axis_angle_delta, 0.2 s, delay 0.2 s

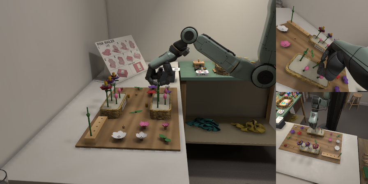R 484 249 909, 4 3 -100, 83 56 5, 1, tips 22 40 128, 25 67 131, 8 52 83, -13 49 74. Base. Camera -197 1060 1261, 67 -66 -34, -72 -70 -4

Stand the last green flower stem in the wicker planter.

gripper: 1.0; thumb: 0.0 -0.6 0.0; index: -0.1 1.0 0.0; middle: 0.0 -0.1 0.4; ring: 0.0 -0.1 0.4
base: 0.0 0.0 0.0
